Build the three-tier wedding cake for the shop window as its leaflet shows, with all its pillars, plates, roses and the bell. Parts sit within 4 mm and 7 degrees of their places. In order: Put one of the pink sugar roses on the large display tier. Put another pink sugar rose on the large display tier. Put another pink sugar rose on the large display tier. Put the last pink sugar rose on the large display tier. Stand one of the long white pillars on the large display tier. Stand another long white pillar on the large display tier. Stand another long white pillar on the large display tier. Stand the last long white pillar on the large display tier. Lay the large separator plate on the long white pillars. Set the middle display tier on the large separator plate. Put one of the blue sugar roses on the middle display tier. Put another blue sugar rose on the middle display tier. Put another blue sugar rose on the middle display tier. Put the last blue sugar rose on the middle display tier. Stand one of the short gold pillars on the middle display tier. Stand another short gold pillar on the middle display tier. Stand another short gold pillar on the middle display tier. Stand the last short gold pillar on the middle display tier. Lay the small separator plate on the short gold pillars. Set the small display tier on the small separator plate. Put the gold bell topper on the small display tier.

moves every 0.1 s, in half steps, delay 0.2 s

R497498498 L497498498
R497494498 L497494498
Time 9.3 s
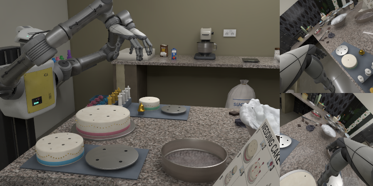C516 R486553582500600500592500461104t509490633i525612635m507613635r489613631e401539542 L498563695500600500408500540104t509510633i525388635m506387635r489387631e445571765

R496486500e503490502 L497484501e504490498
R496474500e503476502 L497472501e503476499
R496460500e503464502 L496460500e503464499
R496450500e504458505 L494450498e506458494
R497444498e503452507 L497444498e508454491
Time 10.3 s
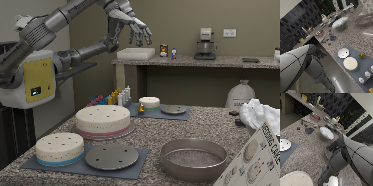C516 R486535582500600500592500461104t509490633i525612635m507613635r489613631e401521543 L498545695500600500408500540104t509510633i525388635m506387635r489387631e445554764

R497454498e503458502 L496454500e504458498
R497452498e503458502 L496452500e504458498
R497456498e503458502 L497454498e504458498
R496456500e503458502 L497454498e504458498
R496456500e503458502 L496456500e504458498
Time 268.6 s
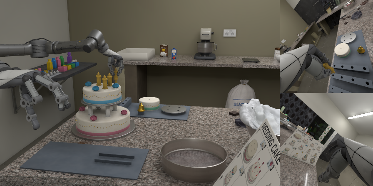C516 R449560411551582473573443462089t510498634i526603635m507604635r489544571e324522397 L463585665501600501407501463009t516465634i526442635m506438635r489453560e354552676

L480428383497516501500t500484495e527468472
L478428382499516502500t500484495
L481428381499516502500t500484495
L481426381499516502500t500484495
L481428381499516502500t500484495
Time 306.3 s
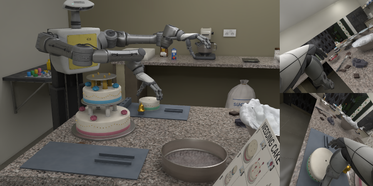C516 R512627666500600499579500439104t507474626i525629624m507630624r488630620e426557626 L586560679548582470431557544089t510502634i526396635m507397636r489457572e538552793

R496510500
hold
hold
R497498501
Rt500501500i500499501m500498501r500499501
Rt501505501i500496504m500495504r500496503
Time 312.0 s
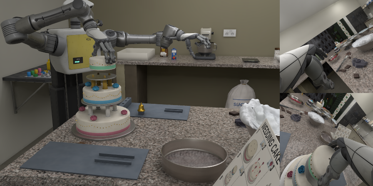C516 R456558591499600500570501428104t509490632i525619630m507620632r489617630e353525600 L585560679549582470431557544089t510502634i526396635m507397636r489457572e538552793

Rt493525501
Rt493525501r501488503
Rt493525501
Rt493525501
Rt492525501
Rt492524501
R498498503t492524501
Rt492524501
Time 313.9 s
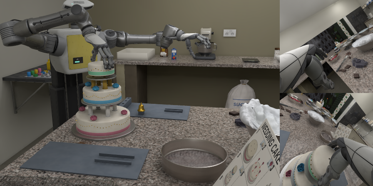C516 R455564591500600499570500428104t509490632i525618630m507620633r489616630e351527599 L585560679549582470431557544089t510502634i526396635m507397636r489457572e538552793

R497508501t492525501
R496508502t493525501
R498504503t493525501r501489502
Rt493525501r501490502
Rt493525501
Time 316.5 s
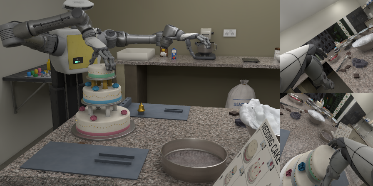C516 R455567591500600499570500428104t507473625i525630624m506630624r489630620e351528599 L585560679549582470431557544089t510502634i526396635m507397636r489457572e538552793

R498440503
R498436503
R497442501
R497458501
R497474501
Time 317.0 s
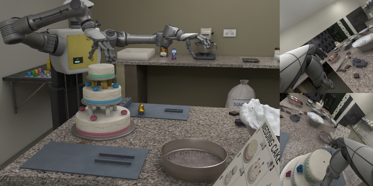C516 R455554591500600500570500428104t507473625i525630624m506630624r489630620e352522600 L585560679549582470431557544089t510502634i526396635m507397636r489457572e538552793

hold
hold
hold
Rt500499500i500499501
Rt500503502i500495504m500497502r499491503
Rt501510505i500489508m500492506r498457504
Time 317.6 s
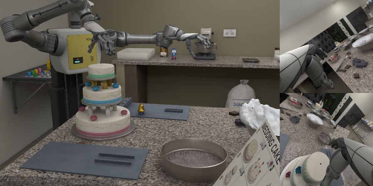C516 R455549591500600499570500428104t507473625i525630624m506630624r489630620e353521601 L585560679549582470431557544089t510502634i526396635m507397636r489457572e538552793

Rt502515507i501491508m500486510r499422479
Rt502514506i501491506m500486509r501427454
Ri500491504r502459450
Ri500493503
hold
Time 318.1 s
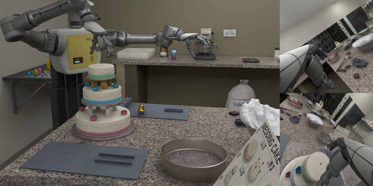C516 R455550591500600499570500428104t509488633i526617633m506614635r488545583e353521601 L585560679549582470431557544089t510502634i526396635m507397636r489457572e538552793

Rr500500497
R503500507t501504501i500493501m500496500
R510502514500502500500t501507501i500490501m500493500
R526510526500506500500t501509500i500489500m500490500
R542518541500510500500t502510500i500490500m501489500
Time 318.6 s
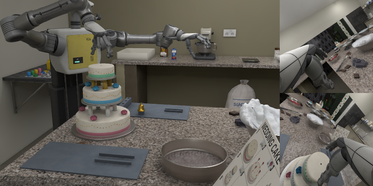C516 R456550592500600500569500428098t509494634i526606636m506610635r489544572e354521601 L585560679549582470431557544089t510502634i526396635m507397636r489457572e538552793

R561532558500512500500t502510500i500490500m501489500
R575546572500514500500t502510500i500489500m500489500
R578568575500514500500t502511500i500489500m500489500
R573588572500514500500t502511500i500490500m500489500
R567600566500514500500t502511500i500490500m500489500
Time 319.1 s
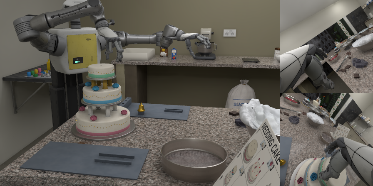C516 R472560607500600500561500421065t512509634i526589636m507592635r489544572e374522601 L586560679549582470431557544089t510502634i526396635m507397636r489457572e538552793

R565602562501512498500t501509500i500495500m500495500
R563604561499512497500t500502500i500496500m500495500
R562604563498512499500t500502500m500497500
R558600558500512500500i500497500m500498500r500500499
R552592552500510500500t501510499i500495499m500496499r500500497
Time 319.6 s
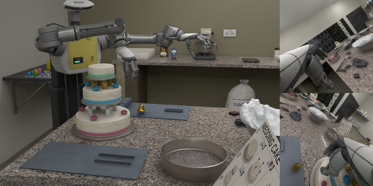C516 R490588624500600500551500414045t513519634i526580636m507581635r489544572e398534607 L586560679549582470431557544089t510502634i526396635m507397636r489457572e538552793

R539580539499508497500t500501500i500501500m500499500r500499500
R523568527i500502500
R510552514501502498500r500500501
R505534508500502500500t500499500e515530507
R501518506
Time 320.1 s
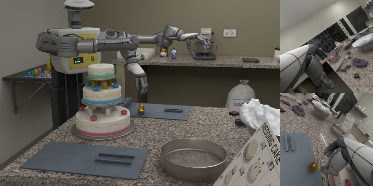C516 R499608633500600500546500411041t514522634i526579636m507579635r489543571e412545613 L586560679549582470431557544089t510502634i526396635m507397636r489457572e538552793

R499506502
hold
hold
hold
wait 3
R496498500
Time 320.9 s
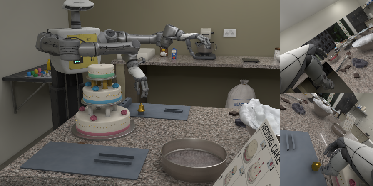C516 R500610634499600500545500411041t514522634i526580636m507579635r489544571e413547614 L586560679548582470431557544089t510502634i526396635m507397636r489457572e538552793

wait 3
R497512501
R497526501
R496536500
R496538500499500497500
R497542501
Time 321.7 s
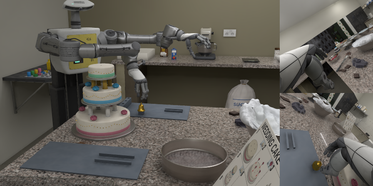C516 R500615634499600500545500411041t514522634i526580636m507579635r489544571e413550614 L586560679548582470431557544089t510502634i526396635m507397636r489457572e538552793

R497540501
R497536501
R497530501
R497524501
R497518501500500500500
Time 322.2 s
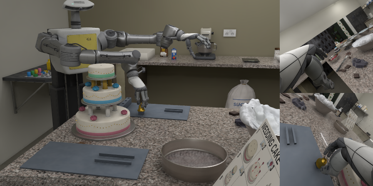C516 R500625634500600500545500411041t514522634i526580636m507579635r489544571e413555615 L586560679548582470431557544089t510502634i526396635m507397636r489457572e538552793

hold
R497502501
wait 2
Rt500501500i500498500m500499500
Rt501504500i500495500m500495500
Ri500495500
Rt501504500i500495500m500495500
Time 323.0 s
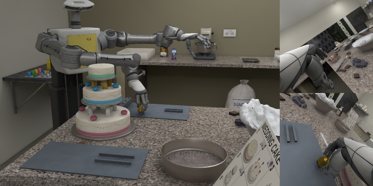C516 R500628634500600500545500411040t514522634i526579636m507579635r489544571e413557615 L586560679548582470431557544089t510502634i526396635m507397636r489457572e538552793

Rt500503500i500495500m500495500
Rt500503500i500495500m500495500
Rt500503500i500494500m500495500
Rt501503500i500494500m500495500
Rt501503500i500494500m500495500
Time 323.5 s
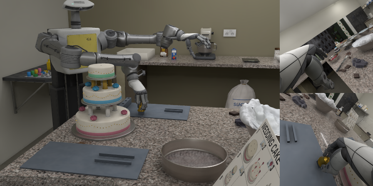C516 R500628634500600500545500411026t515528634i526570636m507570635r489544571e413557615 L586560679548582470431557544089t510502634i526396635m507397636r489457572e538552793

Rt500499500i500500499m500495500
Rt500504499i499497499m500499499
Rt501511498i499494498m500497498r500500498
Rt501516496i499492498m500495497r500500497
Rt501512497i499494498m500496498r500500497
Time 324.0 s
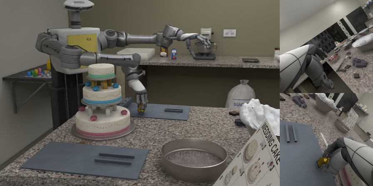C516 R500628634500600500545500411022t515528634i525567635m507567635r489544571e413557615 L586560679548582470431557544089t510502634i526396635m507397636r489457572e538552793

Rt501513497i499493498m499494498r500500497
Rt501513497i499492498r500500497
Rt501513497r500500497
Rt501513497r500501497
Rt501514497r500501497
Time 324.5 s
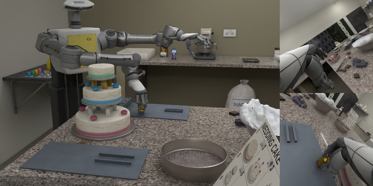C516 R500628634500600500545500411021t515530634i526566636m506567635r489544566e413557615 L586560679548582470431557544089t510502634i526396635m507397636r489457572e538552793

R497496501t501515496m500494497r500501497
R497486501t501515496r500501497
R497472501t501515496i498491497
R496444500t501515496m500494498r500501498
R494418498t501515496r500501499e496466495
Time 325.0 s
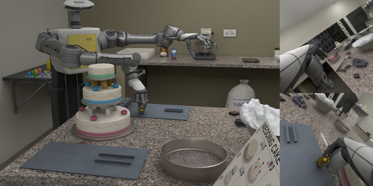C516 R500625634500600500545500411020t515530634i526566636m506566635r489545561e413555615 L586560679548582470431557544089t510502634i526396635m507397636r489457572e538552793

R486392489500498500500t501516496
R473380478500496500500t501517495i498490496m500493497
R458376462500492500500t501517495i498490497
R448378451502490501500t501517495
R442380446502490501500t501517495
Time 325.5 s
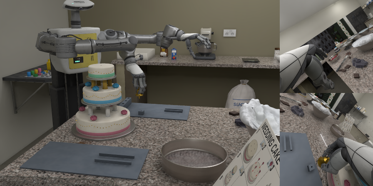C516 R495599629501600500548499412020t515530634i526566635m507566635r489546560e406540610 L586560679548582470431557544089t510502634i526396635m507397636r489457572e538552793

R440380445502490501500t501517495
R442380446499490502500t501517495
R442380446499490502500t501517495
R442380446502488501500t501517495e430460491
R440382445502488501500t501517495
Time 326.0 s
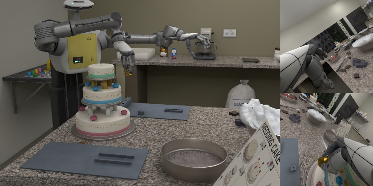C516 R481568615500600499556499417020t515530634i526567636m507566635r489546560e386524603 L586560679548582470431557544089t510502634i526396635m507397636r489457572e538552793

R433396438500488500500t501516495
R429414433500488500500t501516495
R425446428500486500500t501516495
R425476431500486500500t501517495
R438504441500490500500t501517496
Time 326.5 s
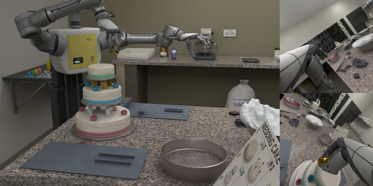C516 R465545599500600500565500424020t515530634i526567636m507566635r489546560e365517602 L585560679548582470431557544089t510502634i526396635m507397636r489457572e538552793

R453522458500492500500t500516496
R473526478t500516495
R485520490500498500500t500517495
Rt500517495
Rt500517495i498489496
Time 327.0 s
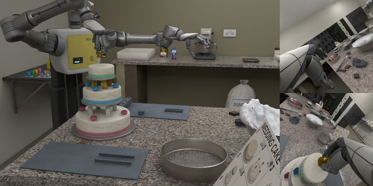C516 R455549589500600500570500429020t515530634i526566636m507566635r489546560e353522600 L585560679549582470431557544089t510502634i526396635m507397636r489457572e538552793

R499498502t500517495
Rt500517495
Rt500517496
Rt500517496
Rt500517496m500494498
Rt500517495
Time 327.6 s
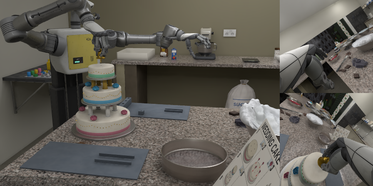C516 R455549588500600500570500429020t515530634i526566636m507566635r489546560e353522600 L585560679549582470431557544089t510502634i526396635m507397636r489457572e538552793

Rt500517495
Rt500517495
Rt500517495
Rt500517495
Rt500517495
Rt500517495
Rt500517495
Rt500517495
Rt500517495
Rt500517495
Rt500517495
R498504503t500517495
R498512503t500517495
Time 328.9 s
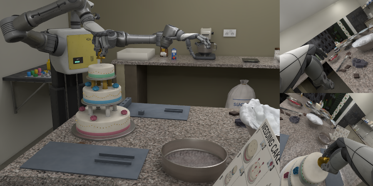C516 R455549589500600500570500429020t515530634i526566636m507566635r489546560e353522600 L585560679549582470431557544089t510502634i526396635m507397636r489457572e538552793

R496516502500498500500t500517495
R496516502t500517495
R497514501t500517495
R497510501t500517495
R497506501t500517495
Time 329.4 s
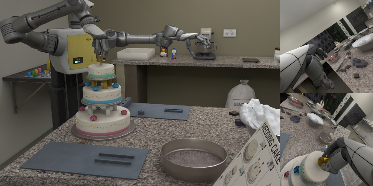C516 R455553589500600500571500429020t515530634i526566636m507566635r489546560e352523600 L585560679549582470431557544089t510502634i526396635m507397636r489457572e538552793

Rt500517495
Rt500517495
Rt500517495
Rt500517495
R498504503t500517495
R498514503t500517495
R497518501t500517495
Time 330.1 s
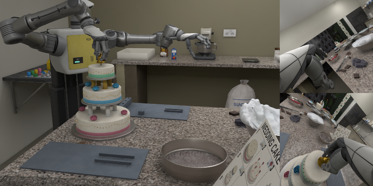C516 R455554589500600500571500429020t515530634i526566636m507566635r489546560e352524600 L585560679549582470431557544089t510502634i526396635m507397636r489457572e538552793

R497518501t500517495
R497512501t500517495
Rt500517495
Rt500518495
Rt500518495
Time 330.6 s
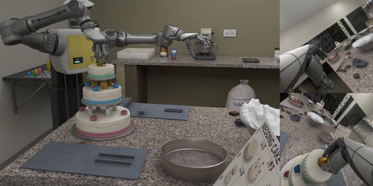C516 R455557589500600500571500429020t515530634i526566635m507566635r489546560e351525600 L585560679549582470431557544089t510502634i526396635m507397636r489457572e538552793

Rt500518495
Rt500509498i499495499m500497499
Rt500500499i500499500m500499500
Rt500499500i500501500m500501500
hold
Rt500499500i500501500m500502500
Ri500501500
Rt499496500i500505500m500506500
